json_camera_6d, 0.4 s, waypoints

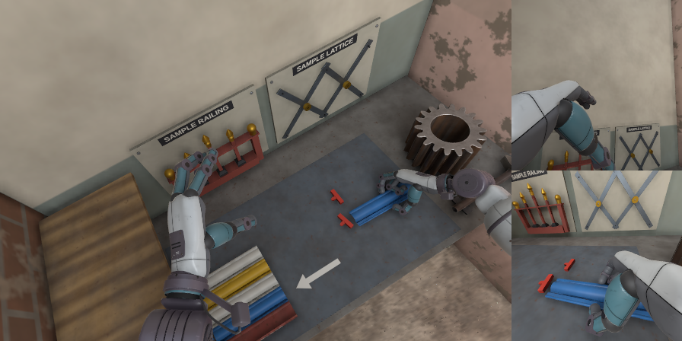R 441 100 1035, -41 67 62, -44 -74 50, 30, tips 23 24 136, 24 93 137, 9 56 79. L -50 36 563, 46 -41 79, 52 84 14, 119, tips 21 14 152, 30 -130 154, 6 -130 154. Camera 1017, -16 -50 -85
{"right": {"position": [0.441, 0.100, 1.035], "rotation": [-0.799, 0.073, -0.597, -0.444, -0.741, 0.504], "gripper": 0.030, "thumb": [0.023, 0.024, 0.136], "index": [0.024, 0.093, 0.137], "middle": [0.009, 0.056, 0.079]}, "left": {"position": [-0.050, 0.036, 0.563], "rotation": [0.721, -0.348, -0.599, 0.522, 0.842, 0.139], "gripper": 0.119, "thumb": [0.021, 0.014, 0.152], "index": [0.030, -0.130, 0.154], "middle": [0.006, -0.130, 0.154]}}

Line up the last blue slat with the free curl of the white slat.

{"right": {"position": [0.392, 0.089, 1.005], "rotation": [-0.796, 0.074, -0.601, -0.448, -0.740, 0.502], "gripper": 0.015, "thumb": [0.024, 0.029, 0.135], "index": [0.025, 0.088, 0.135], "middle": [0.009, 0.056, 0.079]}, "left": {"position": [-0.050, 0.036, 0.563], "rotation": [0.721, -0.348, -0.599, 0.522, 0.842, 0.138], "gripper": 0.119, "thumb": [0.021, 0.013, 0.152], "index": [0.030, -0.130, 0.154], "middle": [0.006, -0.130, 0.154]}}
